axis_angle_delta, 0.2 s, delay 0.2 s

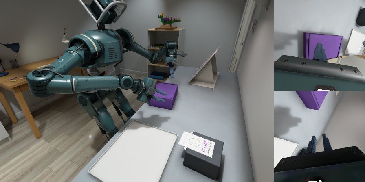R 498 -217 932, 67 54 -52, 14 59 79, 22. L 479 99 921, 24 -42 -88, -11 -91 40, 0. Base. Camera 640 -808 1278, -38 80 -46, 91 41 -3

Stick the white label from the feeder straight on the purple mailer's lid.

right position: 3.5 -6.7 0.2; rotation: 0.88 -0.21 -0.43 12.5
left position: 0.0 0.0 0.0; rotation: -0.85 0.53 0.06 0.1
base: 0.0 0.0 0.0
